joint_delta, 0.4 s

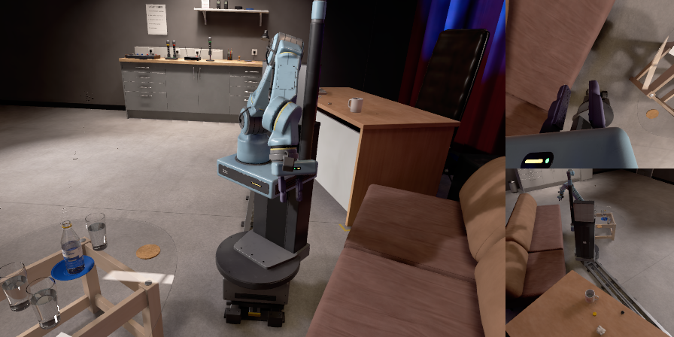R joints -63 41 -23 83 15 48 140, 476 489 927, 18 28 -94, 83 -55 0, 30. Torso joints 447. Base. Camera 1058 909 1290, -68 -62 -38, -68 73 3

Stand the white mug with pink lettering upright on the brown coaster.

B495496508
